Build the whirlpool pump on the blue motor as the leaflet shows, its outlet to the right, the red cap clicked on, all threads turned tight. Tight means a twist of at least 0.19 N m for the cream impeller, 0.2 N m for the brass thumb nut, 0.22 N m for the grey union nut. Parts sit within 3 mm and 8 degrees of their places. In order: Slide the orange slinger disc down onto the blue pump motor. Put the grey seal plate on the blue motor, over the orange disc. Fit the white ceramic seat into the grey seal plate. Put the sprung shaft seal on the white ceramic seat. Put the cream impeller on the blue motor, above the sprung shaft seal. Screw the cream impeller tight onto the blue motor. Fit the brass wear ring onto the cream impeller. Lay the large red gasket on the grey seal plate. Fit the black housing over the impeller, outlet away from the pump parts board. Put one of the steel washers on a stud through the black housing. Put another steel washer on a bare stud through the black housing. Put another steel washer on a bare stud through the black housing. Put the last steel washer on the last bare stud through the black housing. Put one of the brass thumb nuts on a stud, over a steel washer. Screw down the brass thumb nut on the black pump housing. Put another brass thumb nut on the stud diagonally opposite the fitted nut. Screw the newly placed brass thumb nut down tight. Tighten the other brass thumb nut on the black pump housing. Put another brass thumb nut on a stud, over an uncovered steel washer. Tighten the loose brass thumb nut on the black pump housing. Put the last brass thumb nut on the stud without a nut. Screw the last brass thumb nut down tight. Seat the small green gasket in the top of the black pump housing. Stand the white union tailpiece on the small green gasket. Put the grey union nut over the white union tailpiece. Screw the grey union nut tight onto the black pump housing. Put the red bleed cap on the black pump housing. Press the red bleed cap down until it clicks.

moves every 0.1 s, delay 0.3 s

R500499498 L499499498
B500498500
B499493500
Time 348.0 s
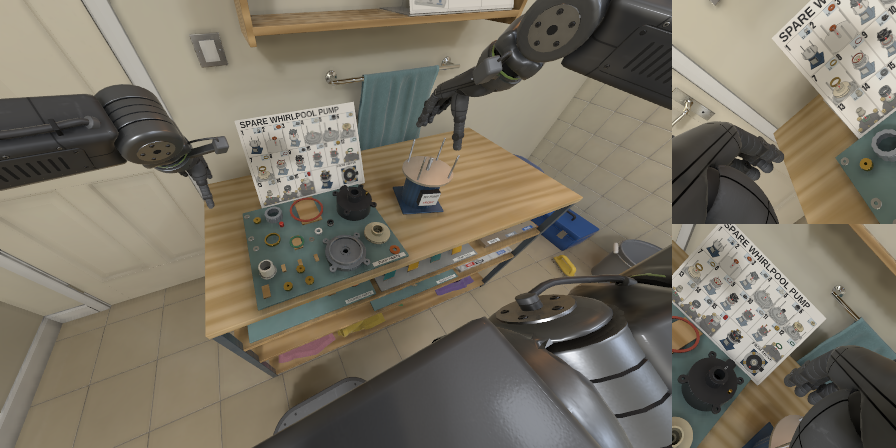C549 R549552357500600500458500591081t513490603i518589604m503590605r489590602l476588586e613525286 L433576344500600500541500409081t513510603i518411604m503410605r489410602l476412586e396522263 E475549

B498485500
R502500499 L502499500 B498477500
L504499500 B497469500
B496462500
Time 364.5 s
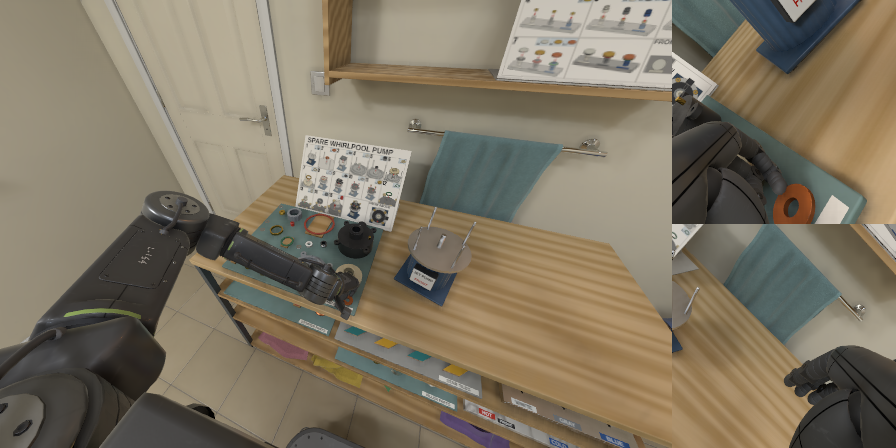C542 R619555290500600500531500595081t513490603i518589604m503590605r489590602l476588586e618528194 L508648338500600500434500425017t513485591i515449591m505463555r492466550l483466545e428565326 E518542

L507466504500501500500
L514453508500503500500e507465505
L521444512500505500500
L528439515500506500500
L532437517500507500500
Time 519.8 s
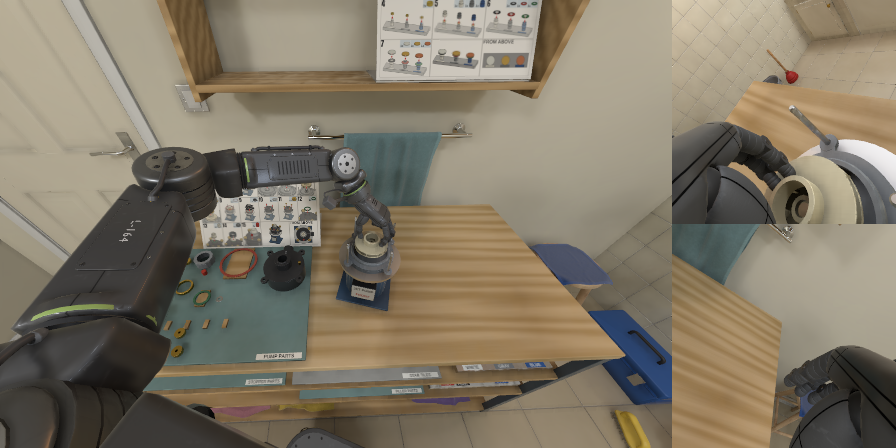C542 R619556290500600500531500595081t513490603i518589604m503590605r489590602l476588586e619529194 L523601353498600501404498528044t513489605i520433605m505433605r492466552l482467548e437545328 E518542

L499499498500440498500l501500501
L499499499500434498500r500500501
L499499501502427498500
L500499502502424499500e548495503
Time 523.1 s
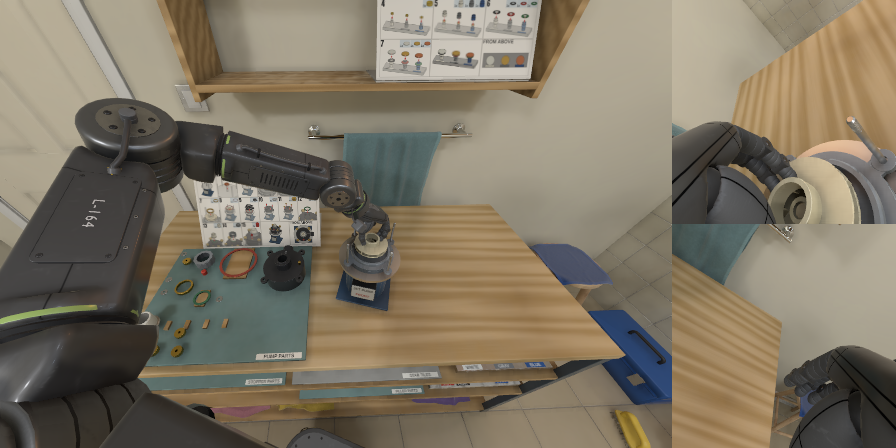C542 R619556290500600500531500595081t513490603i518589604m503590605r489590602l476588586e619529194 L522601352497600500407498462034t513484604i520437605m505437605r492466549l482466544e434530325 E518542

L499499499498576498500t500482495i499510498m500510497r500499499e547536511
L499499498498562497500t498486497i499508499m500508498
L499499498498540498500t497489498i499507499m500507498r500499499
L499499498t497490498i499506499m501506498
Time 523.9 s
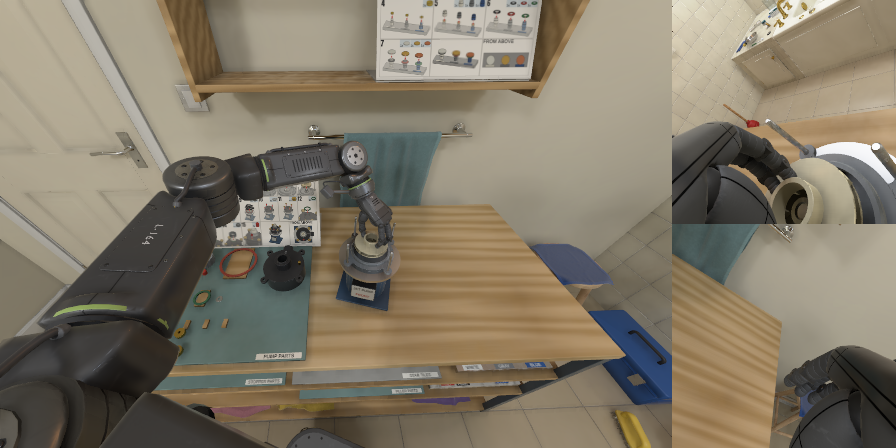C542 R619556290500600500531500595081t513490603i518589604m503590605r489590602l476588586e619529194 L522601352500600500428500569034t513484605i520437606m505437605r491464547l482465543e446551330 E518542

Lt500496500i500502500m500502500
Lt500500499i500499500m500499500
Lt500501500
Lt500501500i500498500m500498500
Lt500502500i500497500m500497500
Lt500504500i500496500m500496500
hold
Lt500502500r500500502l500501502
Lr500501503
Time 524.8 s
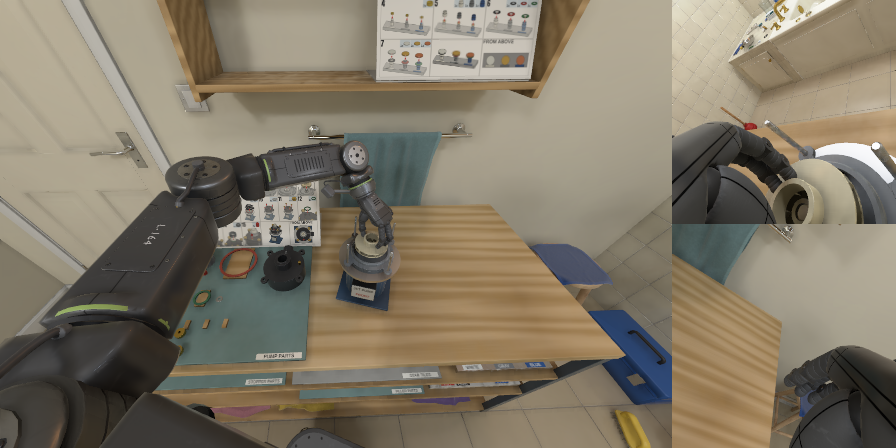C542 R619556290500600500531500595081t513490603i518589604m503590605r489590602l476588586e619529194 L522600352500600500429500570039t513487605i520436606m505435606r491464547l482465543e447551330 E518542

Lt500499500r500502506l501502505
L499499499500490500500l500501502
L499500499500477500500m500501500r500500503l501502503
L498500500501460500500r500500502l500501502e468487496
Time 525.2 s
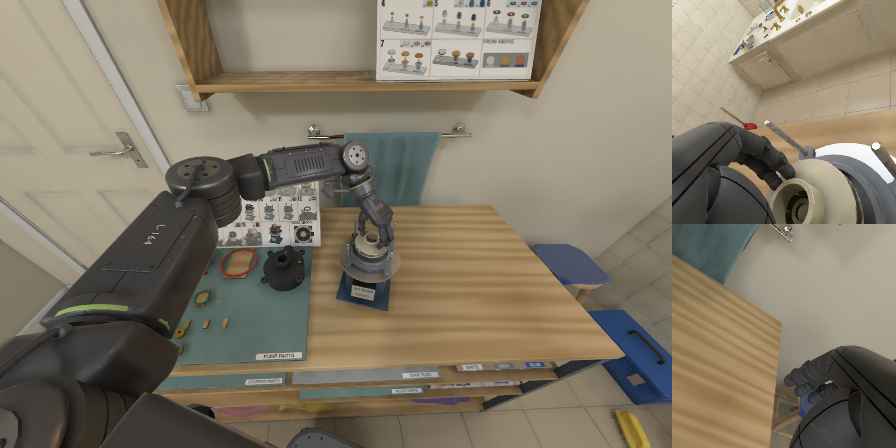C542 R619556290500600500531500595081t513490603i518589604m503590605r489590602l476588586e619529194 L522600352500600500429500570045t513490605i520433606m505432606r491465549l482466545e447551330 E518542

L498499500501448500500r500500502
L498499499501439499500
L499499498500435498500l500500501e473460489
L499499498500436498500r500500501
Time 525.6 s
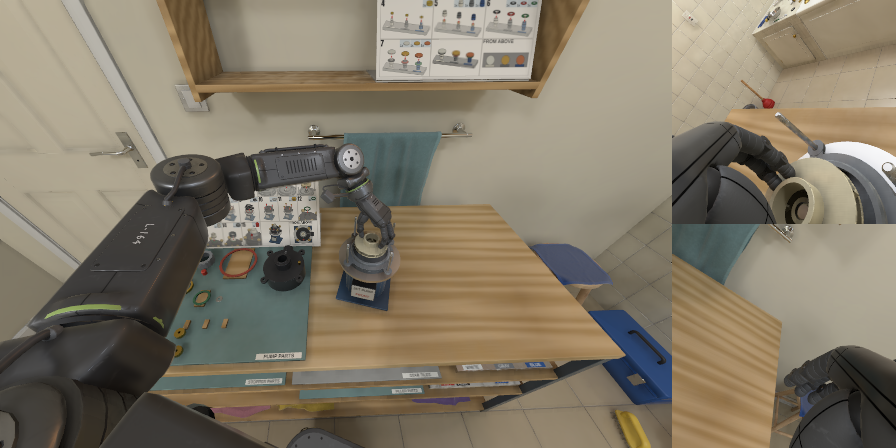C542 R619556290500600500531500595081t513490603i518589604m503590605r489590602l476588586e619529194 L522601353499600500413499550044t513489605i520433606m505433606r492466554l482468548e442550329 E518542

L499499498500439497500
L499499497500440498500m500499500e508461491
L499499498500439498500e512479496
L500499499500436498500
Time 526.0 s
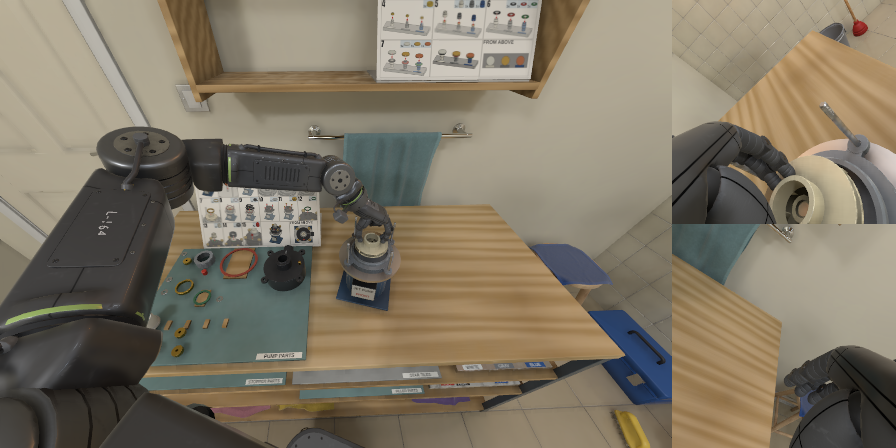C542 R619556290500600500531500595081t513490603i518589604m503590605r489590602l476588586e619529194 L523601353498600501401498485043t513489605i520433606m505433605r492466555l482468550e433539327 E518542

L500499501501433498500
L500499502502432499500i499500500e540495504
L500499501502432499500m499501500e551490501
L500499500502432500500e561482496
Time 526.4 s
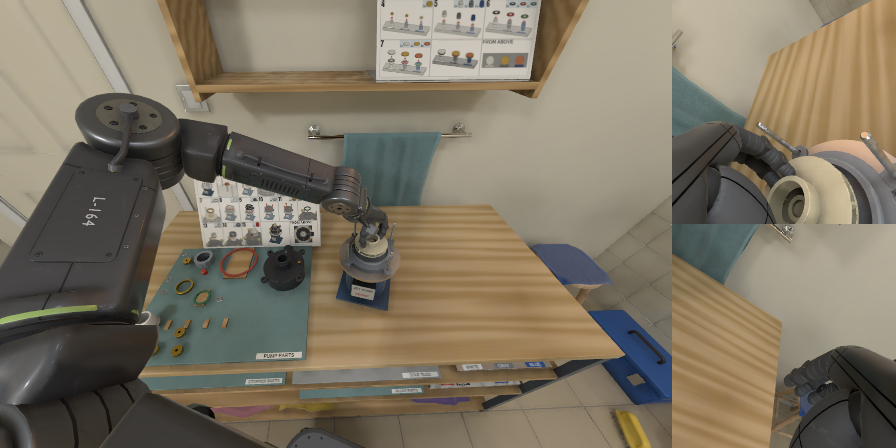C542 R619556290500600500531500595081t513490603i518589604m503590605r489590602l476588586e619529195 L522601352499600499430498429044t513489605i520433605m506432605r492466555l482468550e436529325 E518542

L499499499501432501500e568479490
L499498499501441501500e563480487
L499498498501460501500i501500500
hold
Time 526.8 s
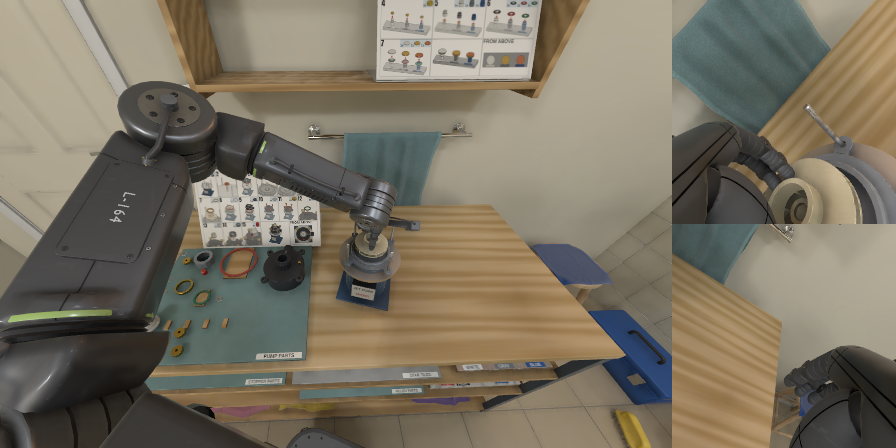C542 R619556290500600500531500595081t513490603i518589604m503590605r489590602l476588586e619529194 L523601353501600499493499400044t513489605i519433605m505433605r492466555l482468550e449526325 E518542

hold
L498499499m501500500
hold
hold
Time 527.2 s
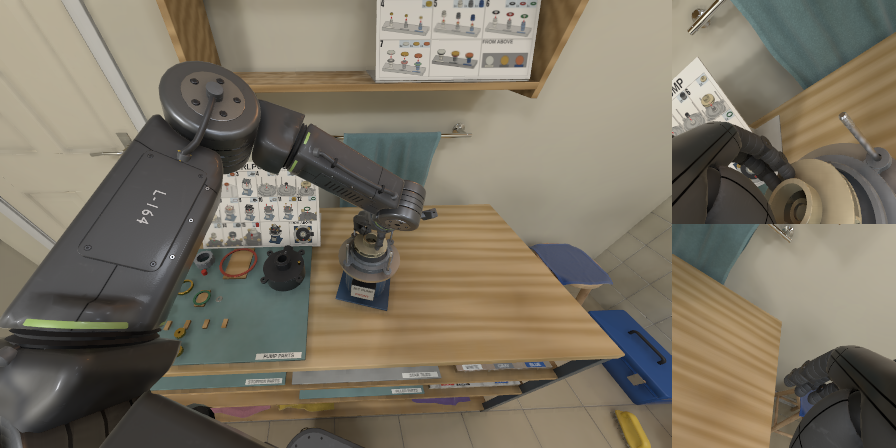C542 R619556290500600500531500595081t513490603i518589604m503590605r489590602l476588586e618529194 L522601353500600500535500406043t513489605i520433605m505433605r492466555l482468550e463521322 E518542

Lt500495500i500505500m500505500
hold
Lt500495500i500505500m500505500
Lt500495499i499502499m500502499
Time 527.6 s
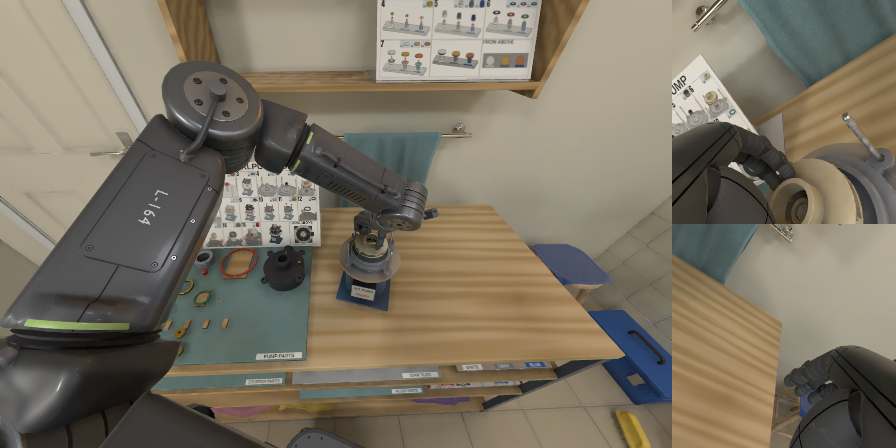C542 R619556290500600500531500595081t513490603i518589604m503590605r489590602l476588586e619529194 L522601352500600500536500407043t513489605i520433606m506433605r492466555l482468550e464521322 E518542

Lt501480495i499509498m499509497r500500498l501499499
Lt503467489i498515496m499515495l501499498
L498499499500505500500t503467488i498516496m499516494r500500497
L498499500500516500500i498517496m500517495l501500498
L498499500500529500500t502473491i498515496m500515495r500500498l500500498e479496501
L498499500500540500500t500477494i499513498m501512497r500500498
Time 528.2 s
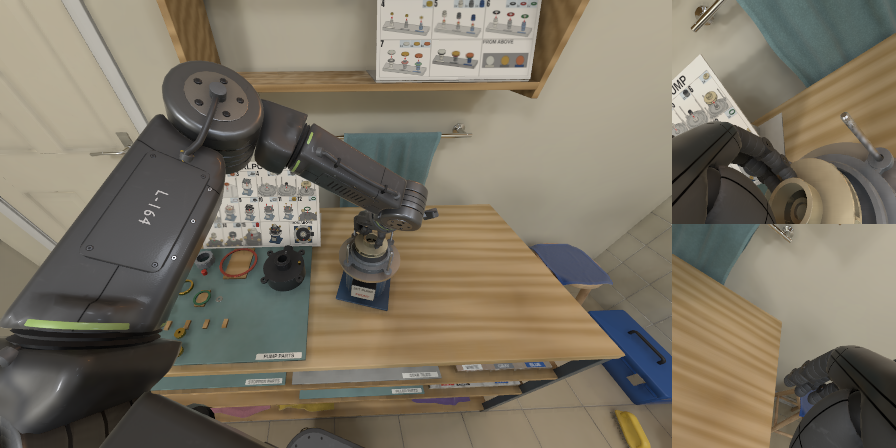C542 R619556290500600500531500595081t513490603i518589604m503590605r489590602l476588586e619529194 L522601352500600500536500407033t513483604i520438605m505437605r492466554l482467549e464521322 E518542

L498499500500547500500t499482496i499509499m501509498r500500498l500500498
L498499499500551500500t499487497i500506499m501506498r500500498e453512507
L498500499500552499500t498490498i499505499m500505499r500500498l500499498
L498500499500553499500t498493498i500503499m500504499r500500498
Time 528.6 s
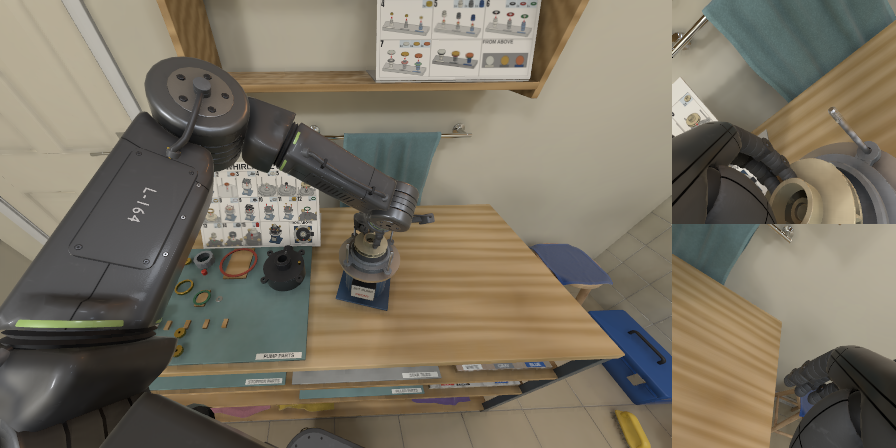C542 R619556290500600500531500595081t513490603i518589604m503590605r489590602l476588586e619529194 L522601353500600500514500401033t514483605i520438605m505438605r492466552l482467546e459520322 E518542

L499500499500553499500t498494499m500503500r500499498e457520504
L498500499500553499500t498491499m500505499r500499499
L498500499500553499500t499486497i499507499m500507498
L498499500500553499500t500479495i499511498m500511497r500499499
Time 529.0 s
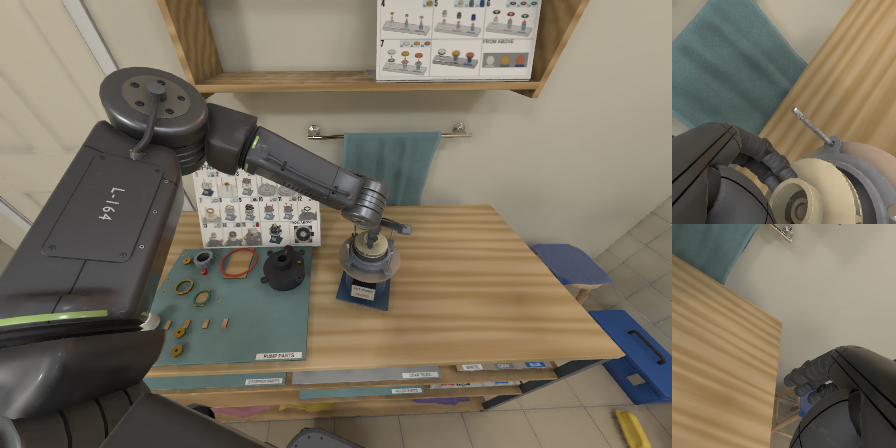C542 R619556290500600500531500595081t513490603i518589604m503590605r489590602l476588586e619529194 L523601352499600500462499408034t513484604i520438605m505437605r492466549l482466544e445523324 E518542

L498499500500553499500l500499499
L499499501500553499500t501482496
L499499501500553498500t501483496i498509498r500499499
L499499500500553498500t500484497i498508499m499510498
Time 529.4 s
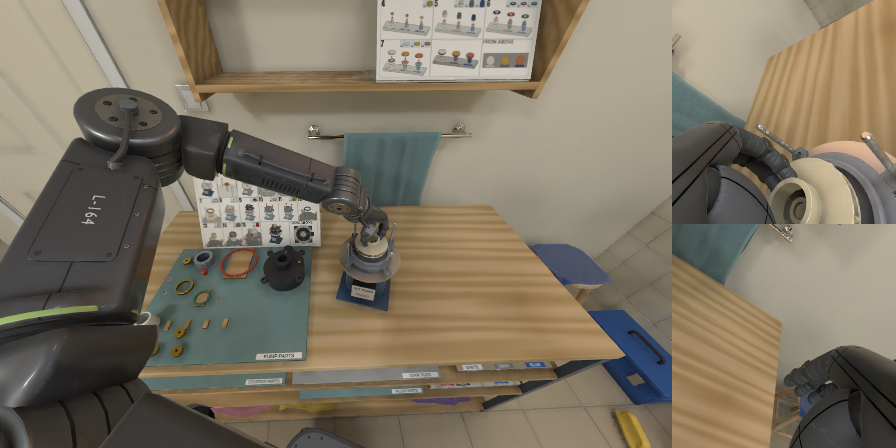C542 R619556290500600500531500595081t513490603i518589604m503590605r489590602l476588586e619529194 L522601352499600499418498442034t513483604i520438605m505437605r492465548l482466544e436528324 E518542

L499499499499553498500t499486497i499507499m499508498
L499499499499554498500t498488497i499506499m500507498e522535509
L499500499498554498500t498489498m500506498
L499500499499554498500t498491498i499505499m500505498e539517507
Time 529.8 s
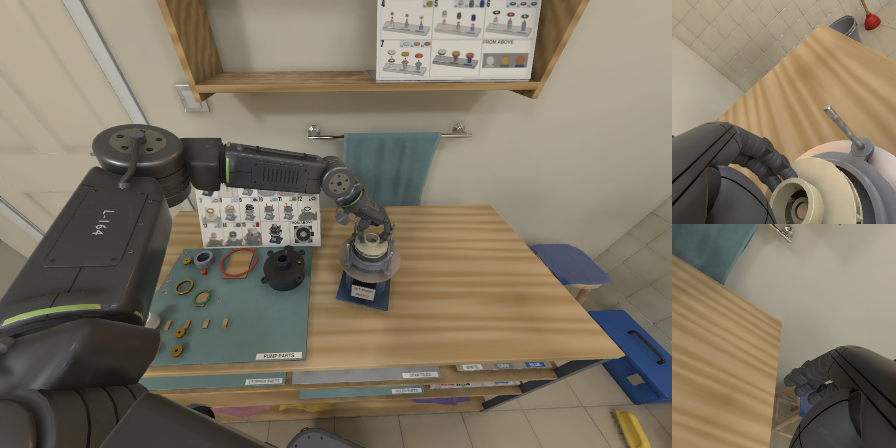C542 R619556290500600500531500595081t513490603i518589604m503590605r489590602l476588586e619529194 L523601353498600501400498494033t514484605i520438605m506438605r492464547l482465543e432540327 E518542

L499499499499547499500t496489498i500506499m500506498
L499499499499532499500t495486497i500508499m501507498
Lt493481496i500511498m501509498
Lt494481495i499511498
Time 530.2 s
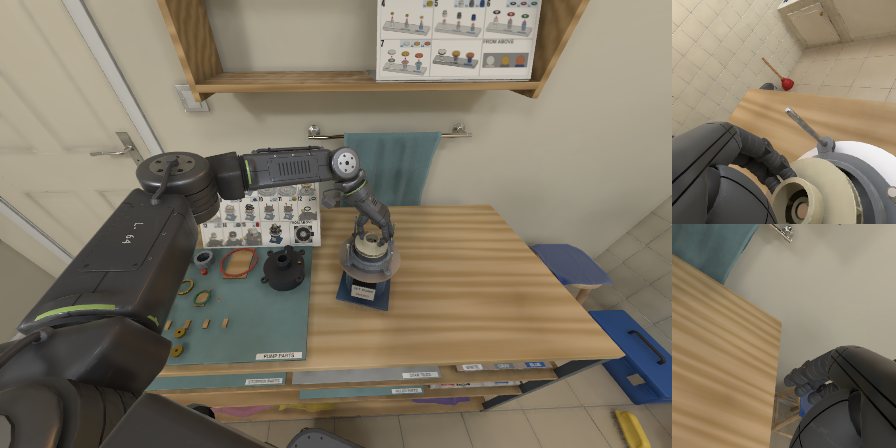C542 R619556290500600500531500595081t513490603i518589604m503590605r489590602l476588586e619529194 L522601353500600500412499548034t516484605i520437605m505438605r492464547l482465543e440549329 E518542

L498499499500499500500t493482495
Li499510498
hold
hold
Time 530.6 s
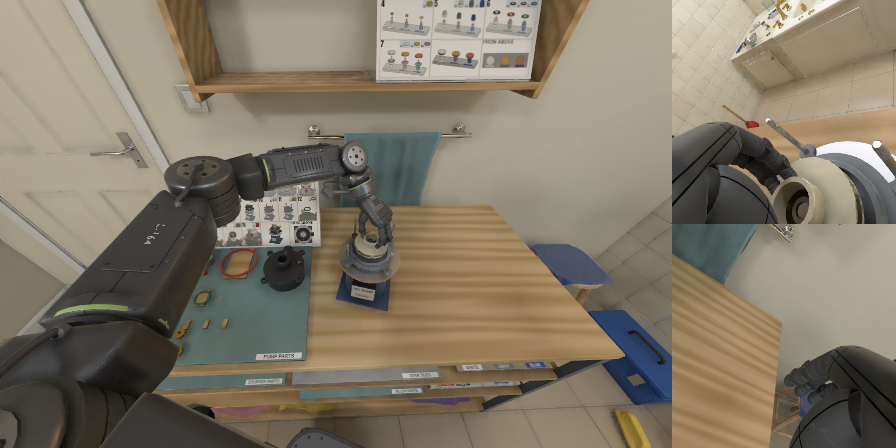C542 R619556290500600500531500595081t513490603i518589604m503590605r489590602l476588586e619529194 L522601353500600500428501569033t516483605i520438605m505439605r492464547l482465543e446551330 E518542

hold
Lt495487497i499507499m501506498
Lt498496500i500502500m500502500
Lt500501500i500499500m500499500
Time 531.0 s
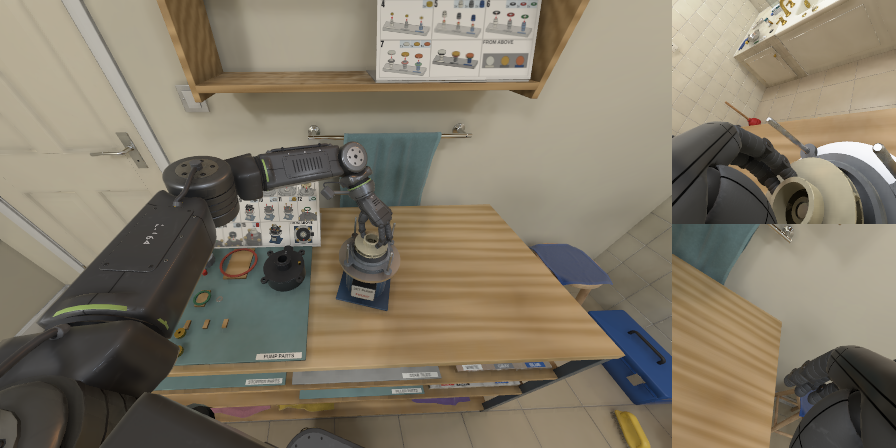C542 R619556290500600500531500595081t513490603i518589604m503590605r489590602l476588586e619529194 L522601353500600500426500567035t516484605i520437606m504438606r492464547l482465543e446551330 E518542

Lt500501500i500499500m500499500
Lt500502500i500498500m500498500
Lt499502500i500498500m500498500
Lt500504500i500496500m500496500
Lt500503500i500497500
Lt499502500i500499500r500500501l500501502
Lt498500500r500503503l500502503
L499500499500497500500m501500500r500502505l500502505
L499500499500485500500t498500500r500501503l500500503
L498499499501471500500r500500502l500500503
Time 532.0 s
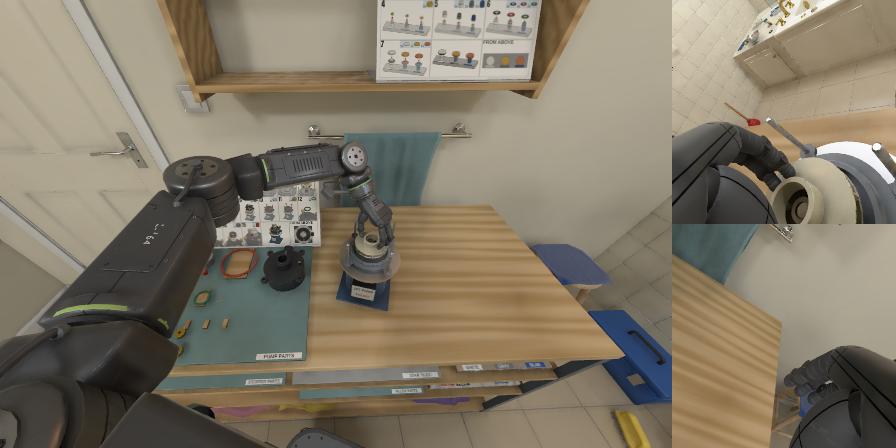C542 R619556290500600500531500595081t513490603i518589604m503590605r489590602l476588586e619529194 L522601353500600500426500568044t515489605i520432606m505433606r492464547l482465543e446551330 E518542

L498499499501459500500r500500502e467487495
L498499498500452499500
L498499498500449499500l501500501
L499499498500448499500r500500503l501501501e480465491
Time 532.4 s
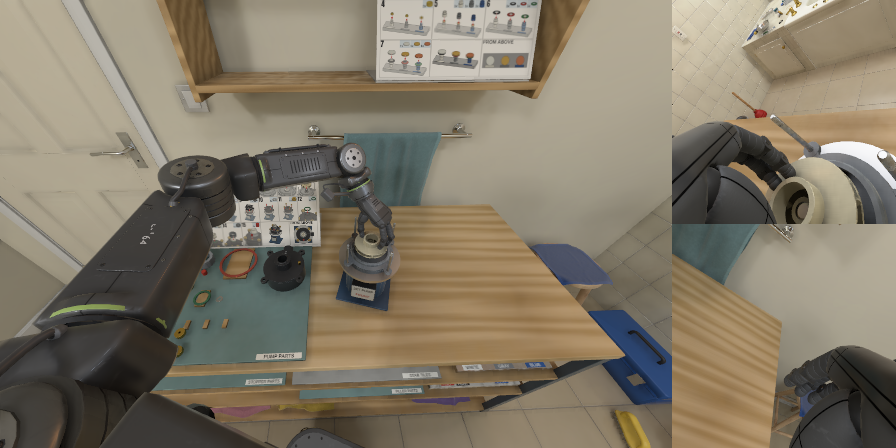C542 R619557290500600500531500595081t513490603i518589604m503590605r489590602l476588586e619529194 L522601353500600500419500559044t513489605i520433606m505433606r492466551l481466548e443550329 E518542

L500499498500448499500r500500502l501500501
L500499498500452499500l500500501
L499499498500465498500
L499498498i499500500
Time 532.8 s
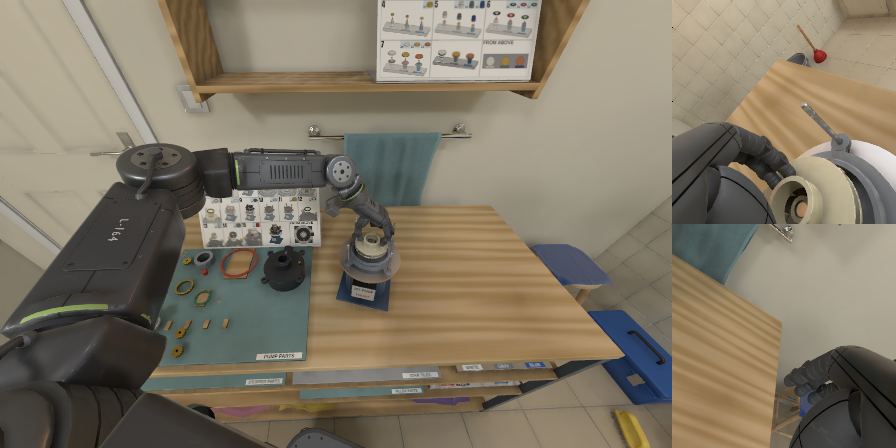C542 R619557290500600500531500595081t513490603i518589604m503590605r489590602l476588586e619529194 L522601353499600501401499511044t513489605i520433606m506433605r492466554l482467549e434543327 E518542

hold
hold
L499499499500499500500
L499500499
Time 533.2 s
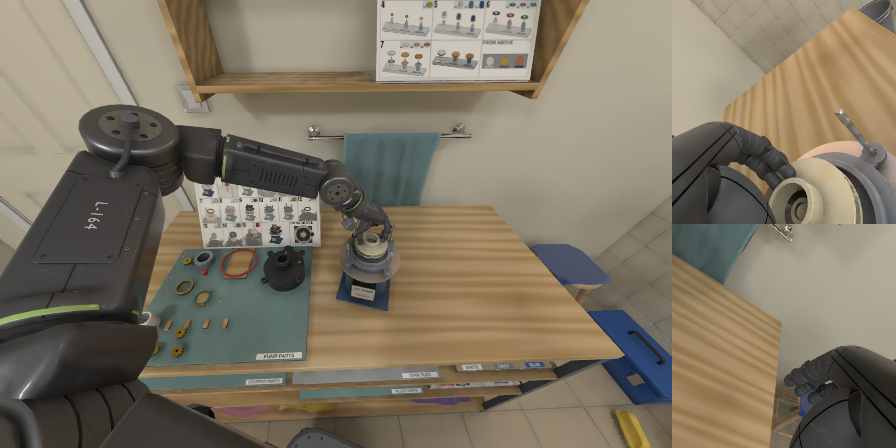C542 R619557290500600500531500595081t513490603i518589604m503590605r489590602l476588586e619529194 L522601353500600501405500469043t513489605i520433606m506433606r492466555l482467550e433531325 E518542

hold
hold
hold
hold
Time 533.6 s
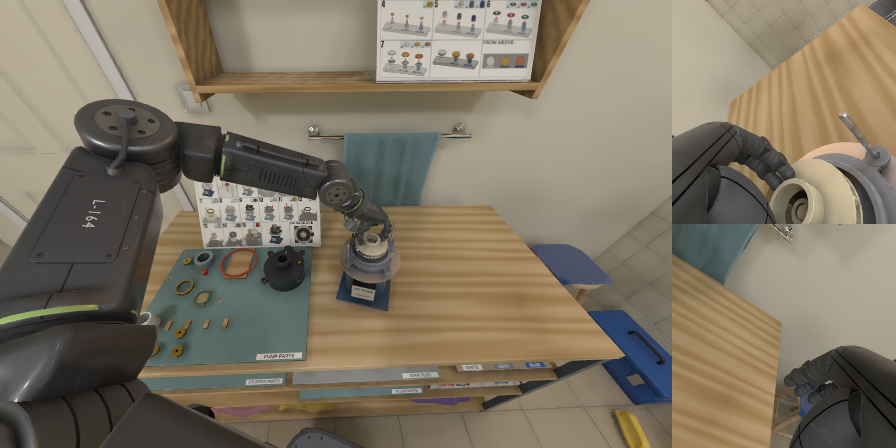C542 R619557290500600500531500595081t513490603i518589604m503590605r489590602l476588586e619529194 L523601352500600500406500467043t513489605i520433606m506433606r492466555l482467550e434530324 E518542

hold
L498500499
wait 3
Lt500497500i500504500m500504500
L499499499t500495500i500505500m500505500
Li500505500m500505500
Lt500495500i500506500
Lt500499500i500502500
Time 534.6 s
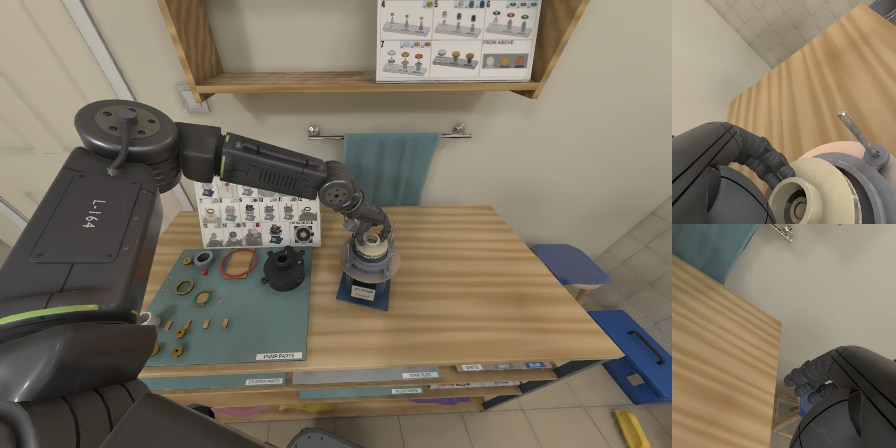C542 R619557290500600500531500595081t513490603i518589604m503590605r489590602l476588586e619529194 L522601352500600500406500467041t513488605i520435606m506434606r492466555l482467550e434530324 E518542

Lt501483496i499509498m499509497r500500499l500500499
Lt502469490i499516496m499515495r500500497l500500498
Lt504461484i498520494m499520492l501500498
Ll501500498
Lt504462484i497522493m500521492r500500498l501499498
L499499500500502500500t503463484i498521493r500500498
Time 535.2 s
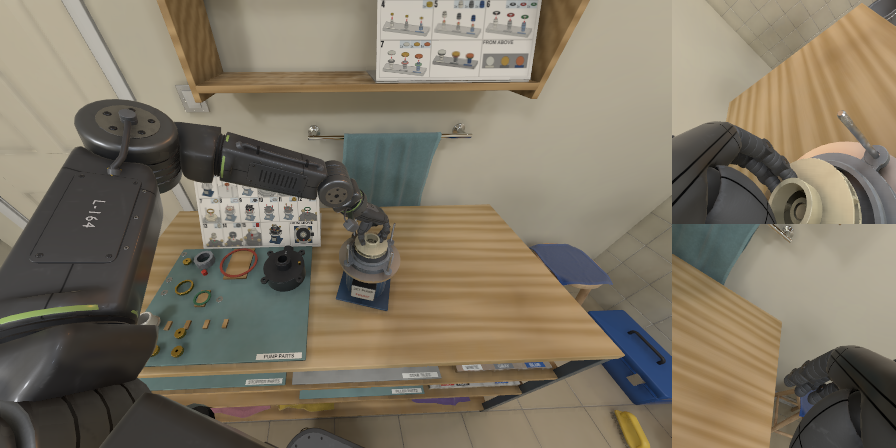C542 R619557290500600500531500595081t513490603i518589604m503590605r489590602l476588586e619529194 L522601352500600500406500467033t513483604i520438606m505437605r492466553l482467549e434530324 E518542

L499499500500510500500t503467487i498519494m500519493r500500498l500500498
L499499499500517500500t502472490i499516496m499515495r500500498l500500498
L498499499500520500500t500477493i499513497m499512496r500500498
L498499499500519500500t498481495i499510498m499509497r500500498l500500498
L498499498500518500500t495484496i499509498m500507498
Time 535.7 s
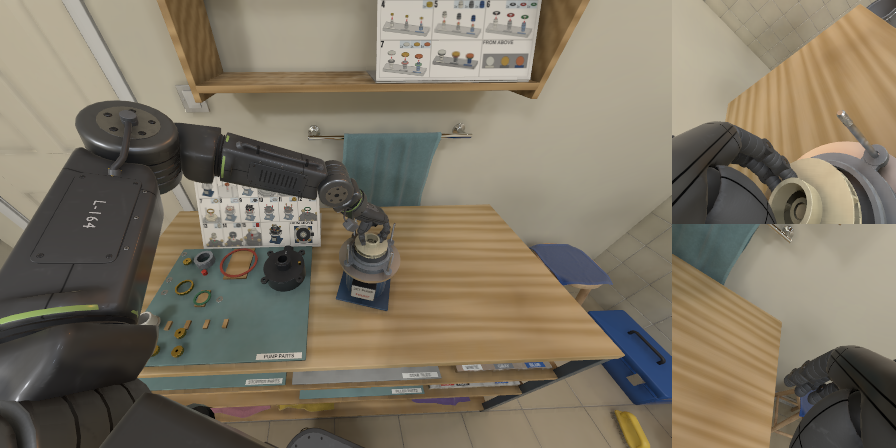C542 R619557290500600500531500595081t513490603i518589604m503590605r489590602l476588586e619529194 L522601352500600500405500469032t514483605i520439605m506438605r492466551l483466546e433531325 E518542

L499499498500516499500i499510498r499499499l500499498
L499499498500513499500t493479494i499514497m501510497
L499499499500510499500t494473491i499517496m501513496
L499499499500507500500t494467488i499519495m501516494r500499499
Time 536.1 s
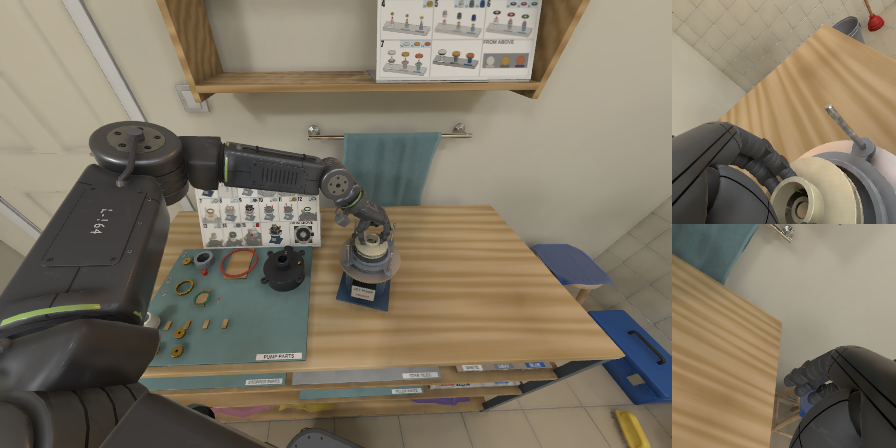C542 R619557290500600500531500595081t513490603i518589604m503590605r489590602l476588586e619529194 L522601352499600500401499488033t518483604i519437606m504439605r492466549l482466544e432538326 E518542

L499499499500500500500t495465486i498520494m501517493
Lt494465486r500499499
hold
hold
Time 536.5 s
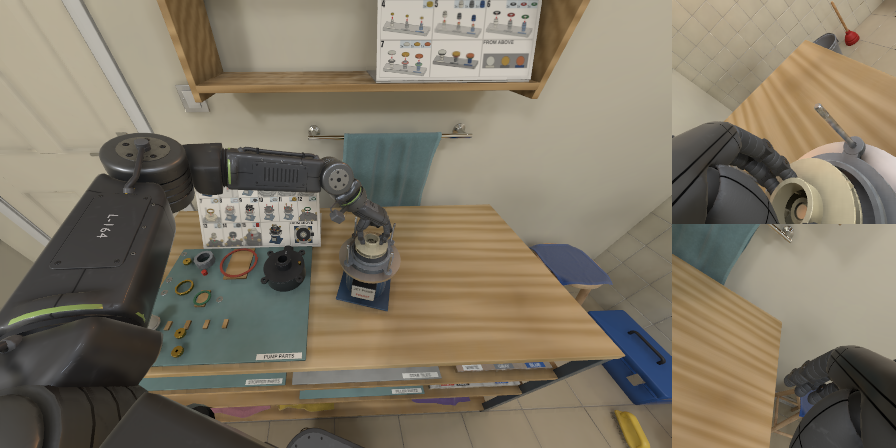C542 R619557290500600500531500595081t513490603i518589604m503590605r489590602l476588586e619529194 L523601352500600500400500499032t518483604i520439605m504439605r491465548l482465543e432541327 E518542

Lt493465485r500499500
Lt495466487i499518495m500517494
Lt496483496i500509498m501508498
Lt501500500i499500500m501500500r500501500
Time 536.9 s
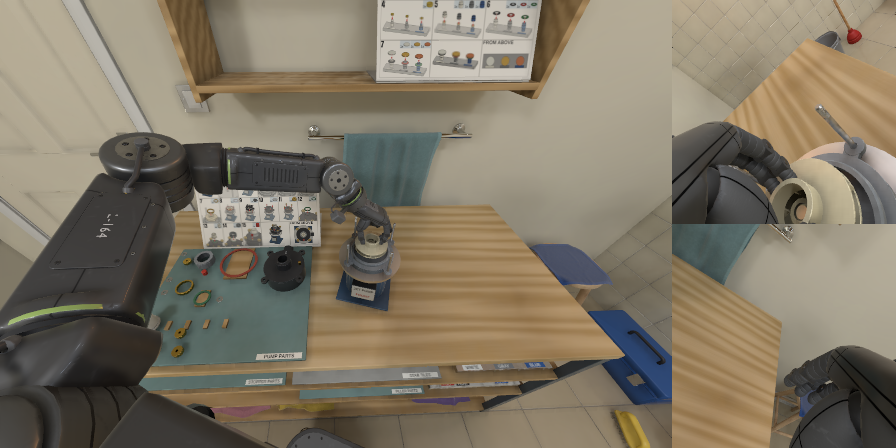C542 R619557290500600500531500595081t513490603i518589604m503590605r489590602l476588586e619529194 L523601352500600500400500497031t517483604i520439605m504439605r492464547l482465543e432541327 E518542

Lt500501500i499499500m500499500r500501500
Lt500501500i499498500m500498500
Lt499501500i500498500m500498500
Lt499503500i500497500m500497500
Lt497506500i500495500m500495500r500501503l500502502
Lt496504500i500497500m501496500l500502504
Lt496502500m501499500l500502505
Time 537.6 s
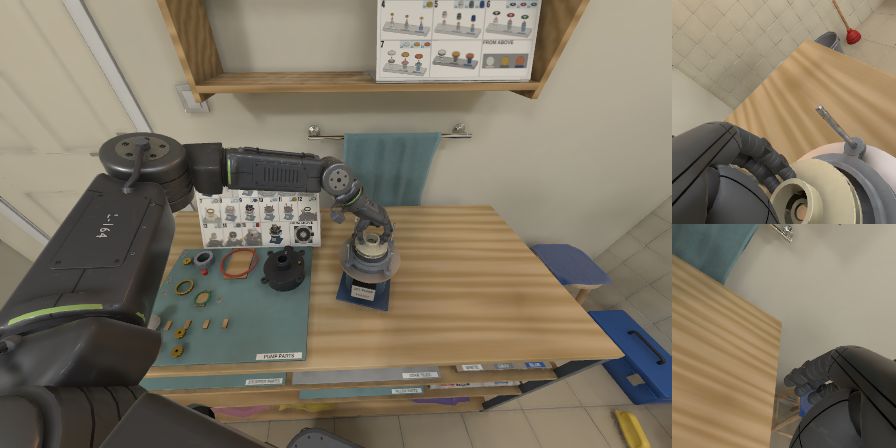C542 R619557290500600500531500595081t513490603i518589604m503590605r489590602l476588586e619529194 L523601352500600500400500498037t518486605i519436606m504436606r492465547l482465543e432541327 E518542

Lt497499500m501500500r500501505l500500502
L499499499500494500500l501500501
L499499500500485499500l501500501
L498499500500482499500r500500502
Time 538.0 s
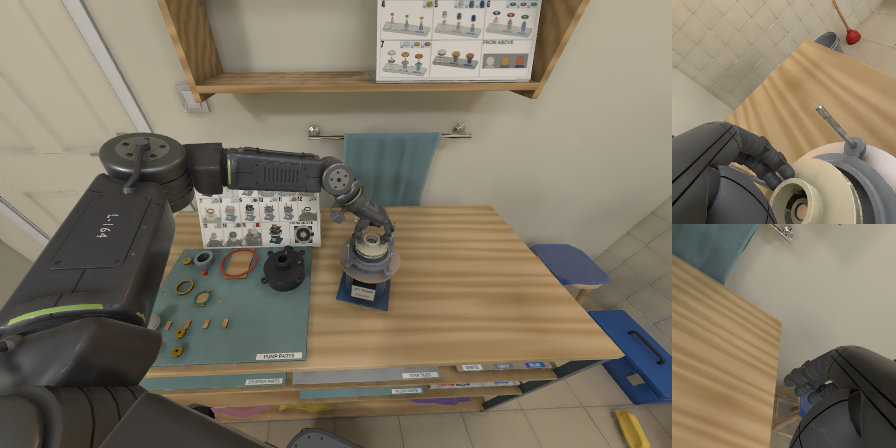C542 R619557290500600500531500595081t513490603i518589604m503590605r489590602l476588586e619529194 L523601352500600500400500498045t514490605i519432606m505432606r492466550l482467547e432541327 E518542

L499499499500486499500l500500501
Ll500500501
L499499499l500500501
Ll500500501
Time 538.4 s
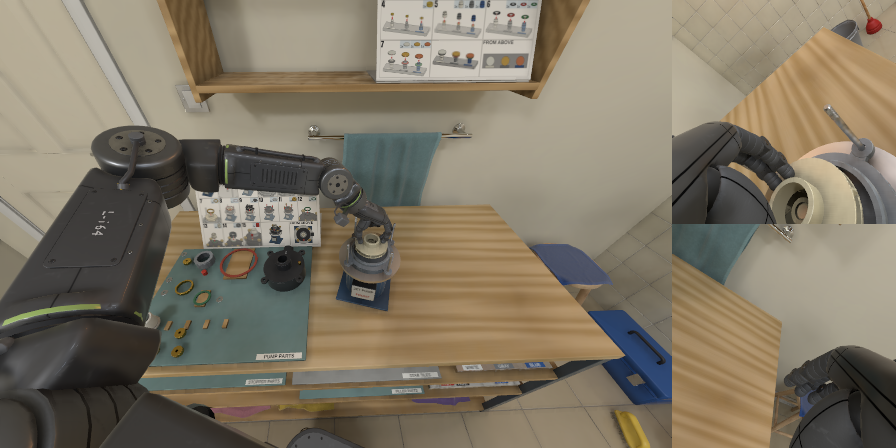C542 R619557290500600500531500595081t513490603i518589604m503590605r489590602l476588586e619529194 L523601353500600500401500485044t513489605i519432606m505433606r492467555l482467548e432538326 E518542

Ll500500501
Lm500501500
Lt500495500i500505500m500505500
hold
Li500505500m500506500
Lt499500500i500506500m500505500
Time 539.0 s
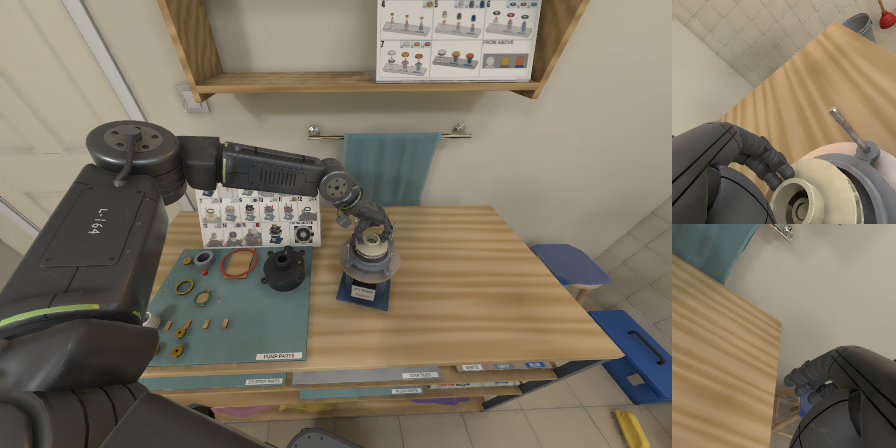C542 R619557290500600500531500595081t513490603i518589604m503590605r489590602l476588586e619529194 L523601352501600500402501481044t513489605i519432606m505433606r492467555l482468550e432537326 E518542

Lt500491498i500505499m500505498
L498500499t502475493i499512497m500511496r500499498l500499498
Lt504462486i498518495m499517493r500500497l501500498
Lt504461484i498519494m499518493
Lt503461484i498521494m499520492r500500498l501499498
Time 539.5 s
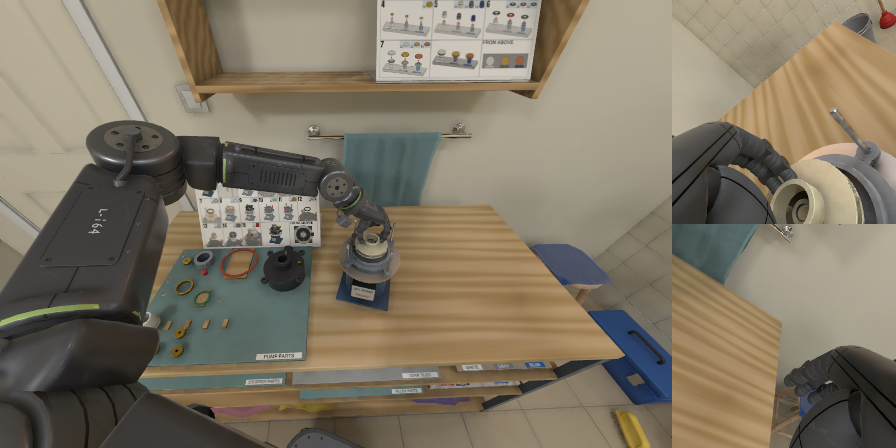C542 R619557290500600500531500595081t513490603i518589604m503590605r489590602l476588586e619529194 L523601352500600500402500481035t513486605i520438606m505438605r492467555l482467550e432537326 E518542

Lr500500498l501500498
L499499499500505500500t503463485i498520494r500500498
L499499499500514500500t502466487i498518495m500518494r500500498l500500498
L499499499500519500500t502471490i499515496m501515495r500500498l500500498
L498500499500520500500t500476493i500513497m501512496r500500498
